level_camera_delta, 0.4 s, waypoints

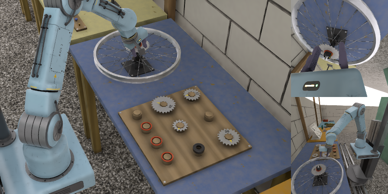R -50 976 1344, 20 96 19, -71 28 -65, 51. Base. Camera 1949, 0 67 74, 100 1 0

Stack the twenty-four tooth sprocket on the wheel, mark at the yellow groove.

R512548390518540472500 B500500500
